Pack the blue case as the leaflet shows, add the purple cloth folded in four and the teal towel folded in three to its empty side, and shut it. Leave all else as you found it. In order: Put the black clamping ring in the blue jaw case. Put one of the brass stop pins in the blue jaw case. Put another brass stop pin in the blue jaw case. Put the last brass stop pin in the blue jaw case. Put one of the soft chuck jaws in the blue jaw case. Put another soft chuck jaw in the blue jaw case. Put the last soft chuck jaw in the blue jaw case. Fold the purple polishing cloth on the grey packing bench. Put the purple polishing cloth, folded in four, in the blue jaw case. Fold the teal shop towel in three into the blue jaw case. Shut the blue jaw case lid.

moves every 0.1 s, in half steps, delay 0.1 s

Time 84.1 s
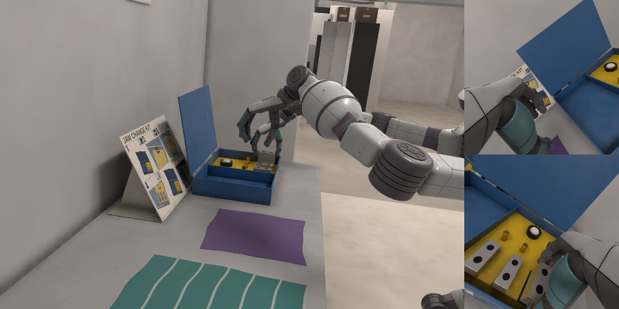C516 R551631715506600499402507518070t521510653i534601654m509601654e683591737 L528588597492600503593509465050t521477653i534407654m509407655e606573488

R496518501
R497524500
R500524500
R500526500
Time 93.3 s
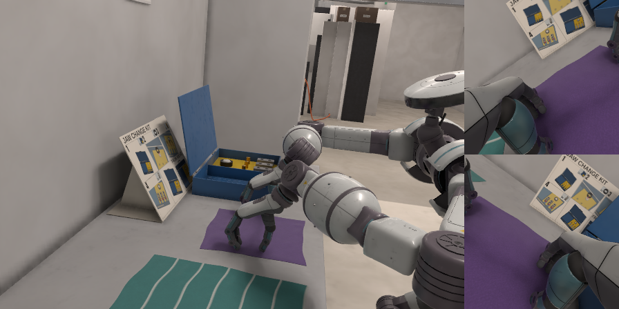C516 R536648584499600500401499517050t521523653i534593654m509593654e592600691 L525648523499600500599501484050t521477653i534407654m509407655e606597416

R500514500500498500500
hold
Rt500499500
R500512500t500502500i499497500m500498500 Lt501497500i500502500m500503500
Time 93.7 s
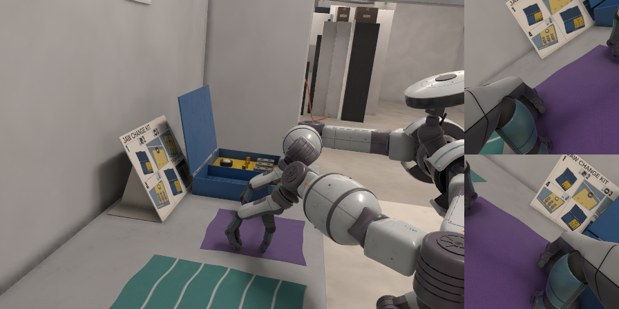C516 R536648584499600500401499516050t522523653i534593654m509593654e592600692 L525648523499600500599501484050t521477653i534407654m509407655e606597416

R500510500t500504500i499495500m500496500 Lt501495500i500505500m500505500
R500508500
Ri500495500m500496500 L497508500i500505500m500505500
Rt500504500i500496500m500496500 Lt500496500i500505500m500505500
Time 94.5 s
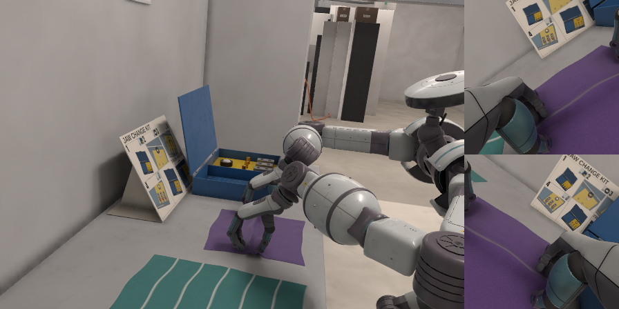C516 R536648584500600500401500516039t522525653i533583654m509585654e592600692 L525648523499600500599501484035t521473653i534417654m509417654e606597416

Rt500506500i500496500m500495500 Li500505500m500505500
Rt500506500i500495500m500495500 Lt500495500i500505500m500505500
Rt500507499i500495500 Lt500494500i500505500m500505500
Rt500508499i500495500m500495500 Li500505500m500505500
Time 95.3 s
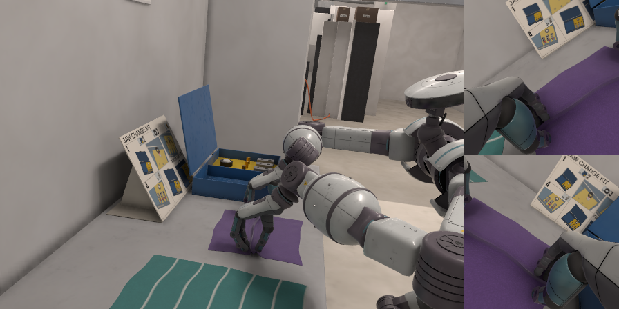C516 R537648584499600500401499516020t521532653i533572655m509573654e592600692 L525648523500600500599501484015t521465654i534429655m509429655e606597416

Rt500507500i500495500m500495500 Lt500493500i500506500m500505500
Rt500508500i500495500m500495500 Lt500492500i500506500m500505500
Rt500508499i500494500m500495500 Lt500491499i500506499m500505500
R496506501t500509499i500494500m500495500 L497506500t501491499i499505499m500505500
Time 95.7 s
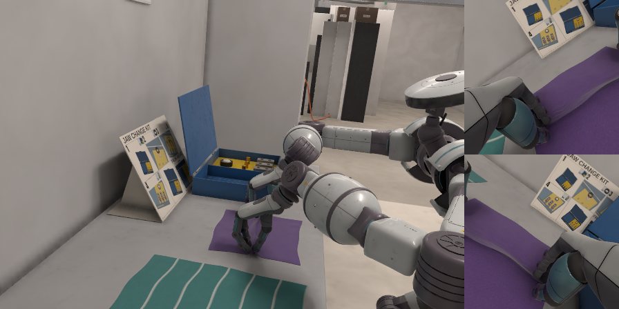C516 R537648584499600500401500516010t521536654i534566655m509567654e592600692 L525648523499600500599501484003t521459654i534436655m509435655e606597416

R496496501t500509499i500495499m500495500 L497496500t501491499
R498484501m500495500e497484500 L499484498t501495499i499501500m500502499e503488500
R502470499t500507500e497476500 L500472500t501489497i499504499m500505498
R502460499t500507499 L502460499t501485495i498507497m499508496
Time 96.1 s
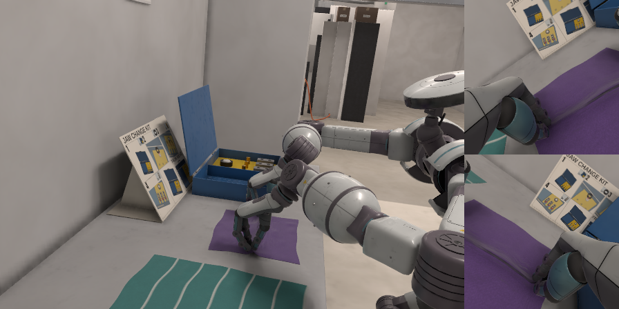C516 R536646584499600500401499516000t521542654i533559654m509562655e592599692 L525646523499600500599501484000t522454654i534438655m509437655e606596416

R502450499i500499500m500497498 L503450500t501483495i498509497m499509496
R500450500t501513496i499497499m499494497 L500448500
R500458500t502518494i498495498m499492496 L498460501t501485495
R498474501 L499474498t501485495
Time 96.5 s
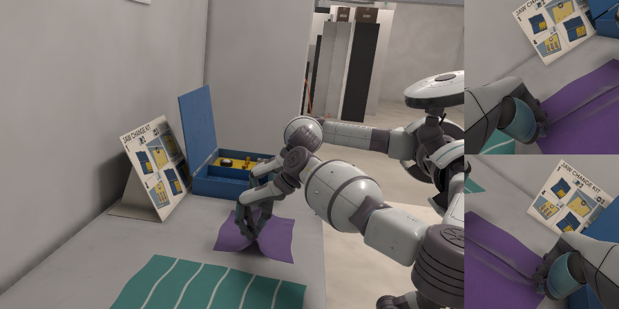C516 R536637584499600500401499516000t522547653i533558654m509561655e592594691 L525637523499600501599501484000t522451653i534441654m510438656e605594416

R498486501
L500496500
Ri499494498
hold
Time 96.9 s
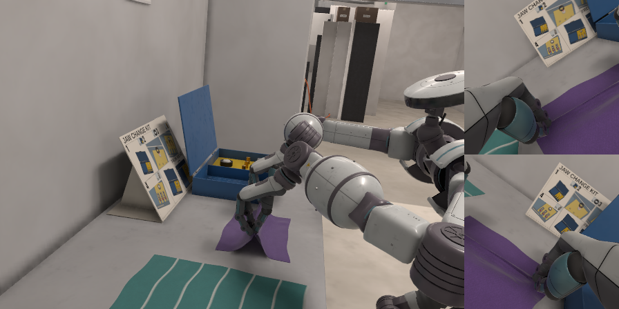C516 R536634584499600500401499516000t522548653i533559654m509561655e591593691 L525634523499600501599501484000t522451653i534440654m510438656e605593416

hold
hold
R490486500e498486497 L488486501
R474468503e496476495 L474468505
R452448507e494468492 L452450510
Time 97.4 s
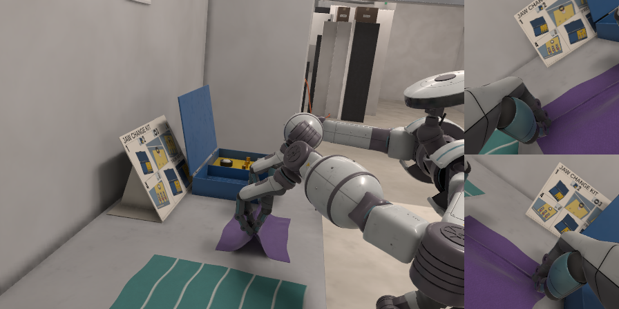C516 R536634584499600500401499516000t522548653i533558654m509561655e591592691 L524634523499600501599501484000t522451653i534440654m510438656e604593416

R433442512e491468489 L433442515e455482533
R413446515e490472485 L410446518e441484544
R397456517498502501500e487478480 L395456522e435486553
R390466518e484484477 L388468522498502501500e436492555
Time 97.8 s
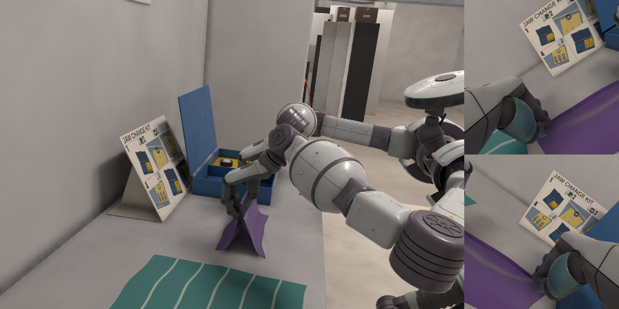C516 R523623586499600501401499516000t522548653i534558654m509561655e590586689 L512623526499600501599501484000t522450653i534440654m510438656e596590423

R389470521e483484472 L386468521e438492557
R389466521e481484469 L386468521e438490564
R389466521e479484463 L386466521e441488564
R389466521500502503500e477484457 L386468521e442486569
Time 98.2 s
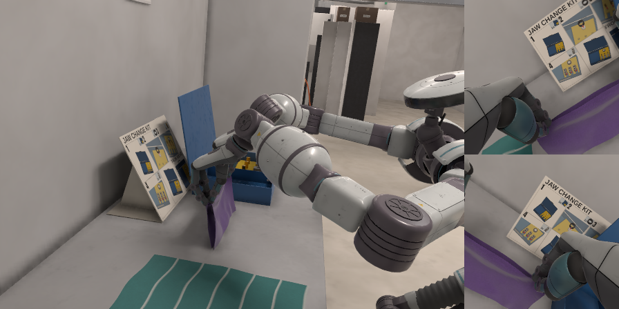C516 R501616590500600500401500517000t522548653i534558654m509561655e586582683 L489616530500600500598500483000t522450653i534440654m510438656e582588435

R397472517e478486456 L394472520e448488566
R436492509501502504500 L434492513501502504500
R487518503501500507500 L487518503501502507500
R542542492502500509500 L541544491502500509500
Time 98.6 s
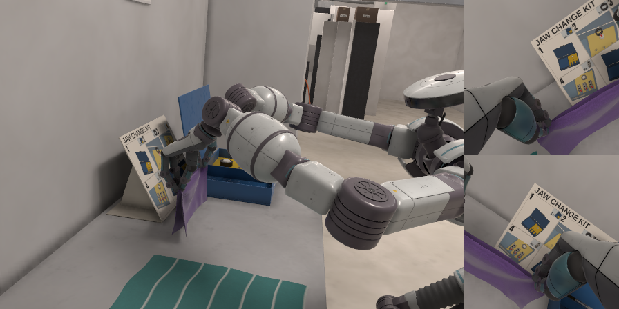C516 R481611594500600500402500518000t522548653i534558654m509561655e582579675 L469611534500600500598500482000t522450653i534440654m510438656e572585448

R576550486501500512500 L574550485501500512500
R590560482503500513500e525532549 L590558482501500512500
R590564485503500513500e525530544 L592562481503500513500e569526426
R587568485504500515500e524532537 L589566484504500515500e572522426
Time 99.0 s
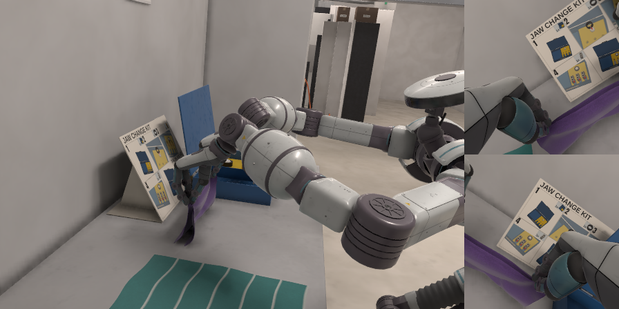C516 R493620592492600501402492518000t522548653i534558654m509561655e586585682 L481620532493600501598507482000t522450653i534440654m510438656e580591437

R587568485504500515500e521538530 L587566485505500516500
R582568484504500515500e516540520 L583568486504500515500
R574570488503500513500e515540519 L574568485503500513500
R563564489502500509500e509536508 L563562489502500509500
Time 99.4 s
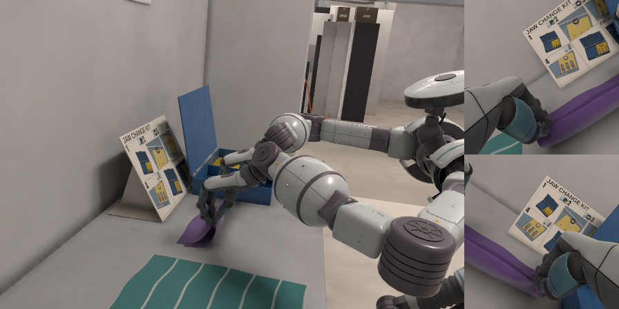C516 R510633589481598503403481518000t522548653i534558654m509561655e590593689 L498634528481598503597519482000t522450653i534440654m510438656e595596424

R554556491501500504500e507532505 L553556489501500504500
R541540493e504522502 L541540493
R529530495 L531530494
R515514496 L516514498
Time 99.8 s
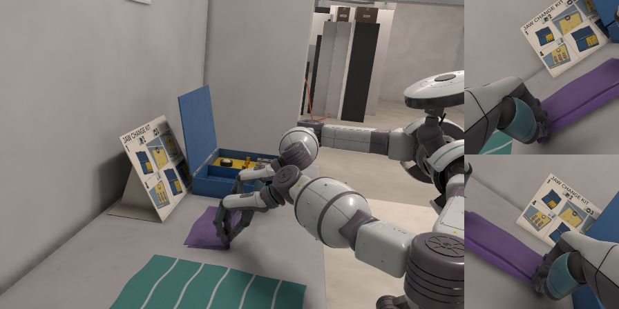C516 R521645587476597504405476517000t522548653i534558654m509561655e592599691 L509645526476597504595524483000t522450653i534440654m510438656e603599418

hold
R500502500
hold
hold
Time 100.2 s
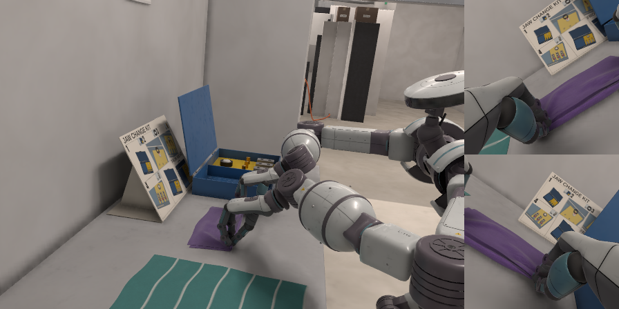C516 R523646586476597504404476517000t522548653i534558654m509561655e592600691 L511646526476597504595524483000t522450653i534440654m510438656e605599417

hold
Rt501512496i498496499 L499504498t501487495i498505498
R500502500t500503498i500506501m500504499 Lt500497498i500496501m499498498
Rt500483501i503522503m500517500 Lt499517501i501478503m500483500
R502504499t500477501i501532502m500532502 L502506499t499527501i500467501m500470501
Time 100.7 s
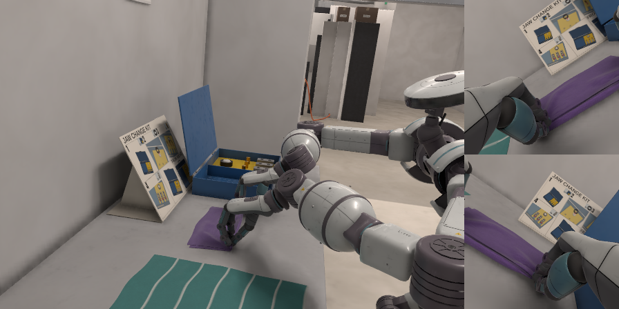C516 R523646586476597504404476517000t521549652i533562654m509562654e592600691 L511646526476597504595524483000t522450653i534438655m509437655e605599417

R513502497498500491500t500471501i501531500m500531501 L513504497498500491500t500530501i500470500m500468500
R529496495498500481500i498519499m500521500 L528498496496500482500i498482498m500481499
R541482493497500477500t499484500i499509499 L539482495496500475500t500515500i499490499m500492499
R541464491496500478500m500503499e496474498 L538464493496502478500t500508499i500496499
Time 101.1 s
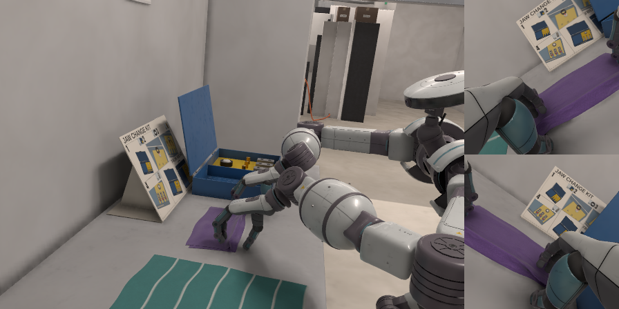C516 R527646586484599503403484518054t521521653i534595655m509596655e592600691 L515646525484599503597516482054t522479654i533406655m509404655e605599417

R533448490498494484500t500498500 L517448499496508485500t500502500m500499500
R523444487501484492500t500502500 L492444509498518491500t500498500
R516456482502474496500 L466454522499528496500
R513470477500468497500 L454468529499536498500
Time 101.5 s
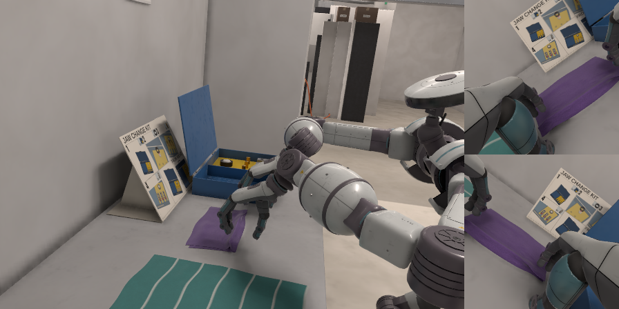C516 R534637583493600502401493511059t521518653i534597655m509597654e592595691 L518636526493600502596507474059t522482653i534403654m509403655e604595417

R510478474500464497500t500501500e507486512 L450480534499540498500
R508480471499462498500e507486509 L452480535499540498500e463492527
R505480471499462498500e506488508 L454480536500540500500
R499480470499462498500 L456478537500540500500
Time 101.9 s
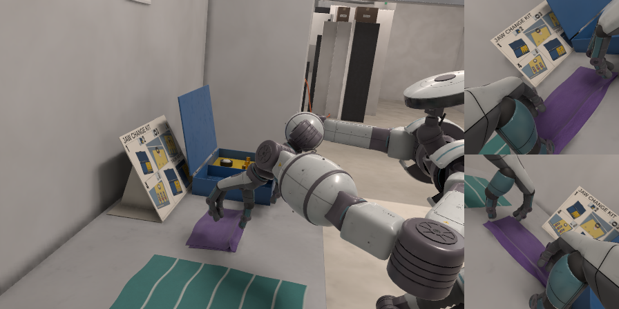C516 R536632578494600501401494486058t521519653i534597655m509597654e593592693 L508632533495600502586505449058t522481653i534403654m509403655e597594422

R495482471499464498500 L460482539500540500500
R489484470499464498500 L462482540498542501500
R487486470499462498500 L467486539498542501500
R484486470499462498500e494496492 L470488539500540500500
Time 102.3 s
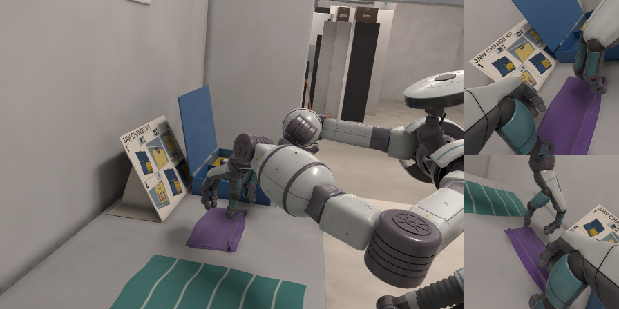C516 R535628572495600500408495461058t521519653i534597655m509597654e593591693 L500628541496600502567504426058t522481653i534403654m509403655e588594429

R481490469499462498500e493496491 L474490538499540498500
R479492470499464498500 L478492537499540498500
R475496471500464497500 L482494535499540498500
R473498473502464499500 L486500534499540498500e461504548
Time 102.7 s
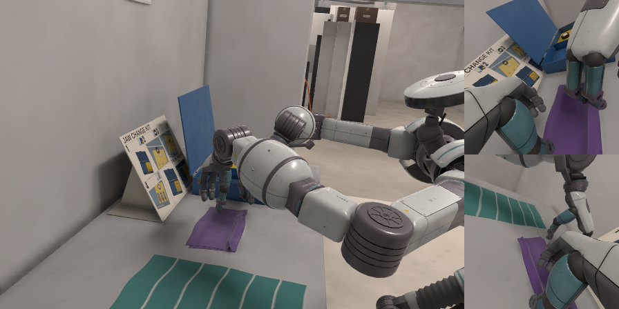C516 R531626565497600499422497438058t521519653i534597655m509597654e591590690 L495626548498600503544503410058t522481653i534403654m509403655e579595439

R472498474500462500500 L488498533498540501500e465502546
R470498475499462498500 L489498531498540501500e464502548
R467498480499464498500 L491500530499540498500e464504554
R464498480499464498500 L491500527499542498500
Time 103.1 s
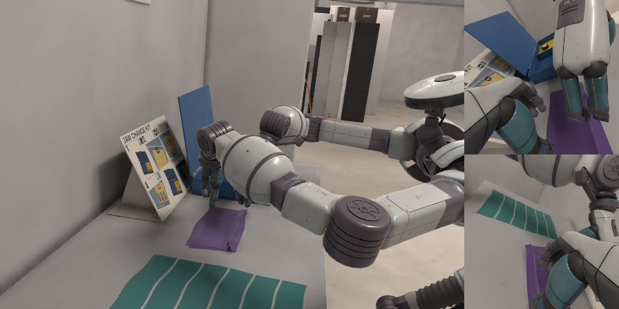C516 R525626560498600499441498420058t521519653i534597655m509597654e587592685 L493626555499600502517502401058t522481653i534403654m509403655e572596448

R462500484499464498500 L494500525499540498500
R465502484499464498500 L496502521497538500500
R469498489500472500500e482504468 L498500517497530500500
R479500493500480500500 L499498511498522501500
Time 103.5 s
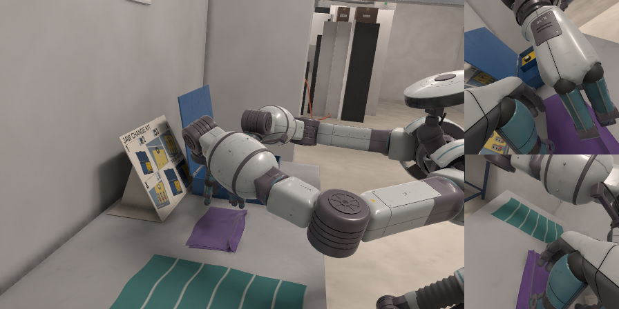C516 R518626557500600498463498407058t521519653i534597655m509597654e583594678 L492626560500600502489502401058t522481653i534403654m509403655e565597459

R490500497 L499498506500512500500
R497500500500496500500
hold
R500500500
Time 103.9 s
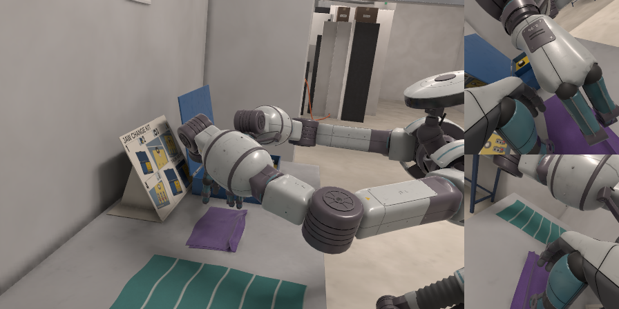C516 R516626556500600498469498405058t521519653i534597655m509597654e582595675 L492626561500600502481502402058t522481653i534403654m509403655e563597463

hold
R500508500 L500508500
R498522501 L497522500498498501500
R497544502 L496544501e502514499
R497564502500498500500 L491562502500498500500e503520498
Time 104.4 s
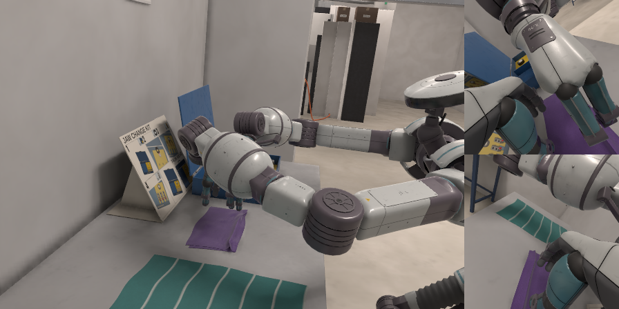C516 R516629557500600499469498405058t521519653i534597655m509597654e582596675 L491629561500600501482501402058t522481653i534403654m509403655e563598463

R497570502 L490570500e505524496
R497566502500498500500 L492568499500496500500
R497552502500498500500 L494552499
R500540500e503516500 L498540501
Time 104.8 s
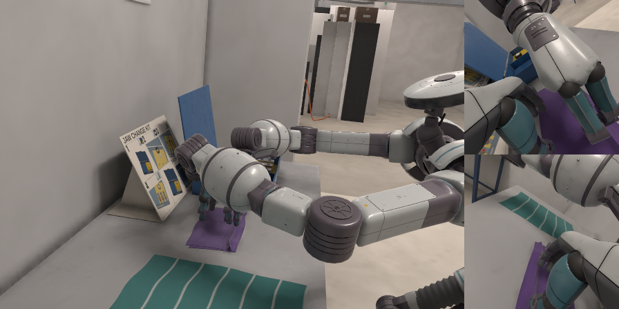C516 R515642557500600499470499405058t521519653i534597655m509597654e583603675 L490642561500600501484501401058t522481653i534403654m509403655e564602463

R500532500 L500530500
R500526500 L500526500
R500520500 L500522500
hold
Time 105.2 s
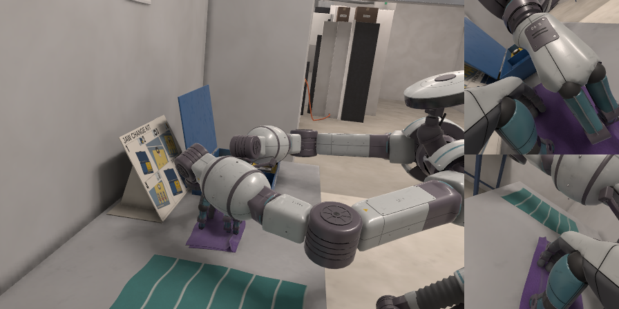C516 R515648557500600499470499404058t521519653i534597655m509597654e583606675 L490648561500600501484501401058t522481653i534403654m509403655e564606463

hold
Rt501500500
R498504501500500500500
Rt501502500i500497499m500499500 Lt500498500i500501501m500502500
R500506500t501505500i500494499m500495500 Lt500495500i500505501m500506500
R499508498i500494500 L500510500i500505500
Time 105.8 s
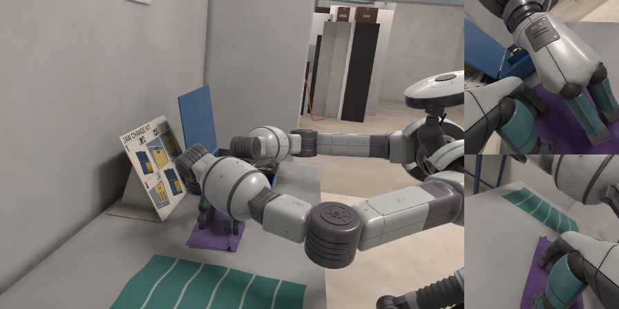C516 R516649557500600499471499404057t521519653i534596655m509597654e583606675 L490648561500600500484500401058t522482653i534403654m509403655e564606463

Rm500495500 Lt500495500i500506500m500506500
Rt500504500i500496500m500495500 L497508500t500495500i500507500m500506500
Rt500504500i500494500m500495500 L497508500i500506500m500506500
Rt500504500m500495500 Lt500495500i500507500m500506500
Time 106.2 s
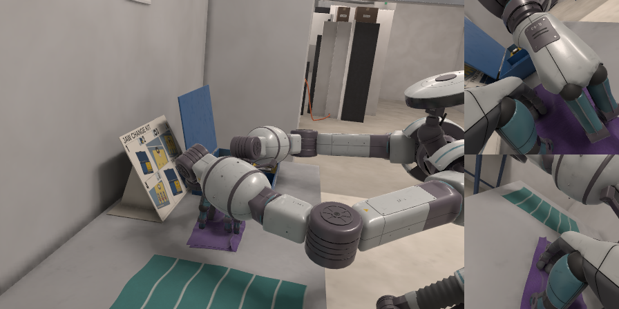C516 R516649557500600499470499404049t521521653i534590655m509591654e583606675 L490648561500600500484500401048t521479653i534409655m509411655e564606463

Rt500505500i500495500m500495500 Lt500495500i500507500m500506500
Ri500494500m500495500 Lt500495500i500507500m500506500
Rt501505500m500495500 Lt500494500i500507500m500506500
Rt501505500i500495500m500495500 Lt500494500i500507500m500506500
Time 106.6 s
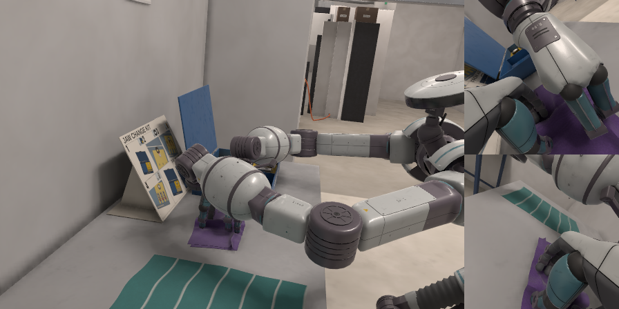C516 R516649557500600499470499404040t521524653i534584655m509585654e583606675 L490648561500600500484500401037t521475654i534417655m509418655e564606463

Rt501506500i500494500m500495500 Lt500494500i500507500m500506500
Ri500494500m500495500 Lt500493500i500507500m500506500
Rt500506500i500494500m500495500 Lt500493499i500507499m500506499
Rt500506500i500494500m500495500 Lt500493499i500508499m500506499
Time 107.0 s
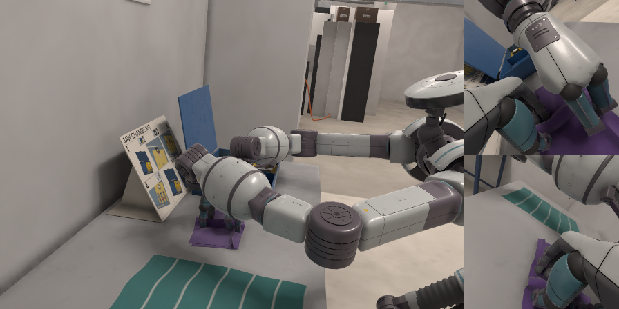C516 R516649557500600499470499404029t521528653i534577655m509579654e583606675 L490648561500600501484501401024t521470654i534425655m509426655e564606463

Rt500506500i500494500m500495500 Lt500493500i500507500m500506500
Rt501506500i500494500m500495500 Li499506500m500505500
Rt501507500i500493500m500495500 Lt500495500i499506499m500505500
Rt501507500i500493499m500495500 Lt500493500i499507499m500505500
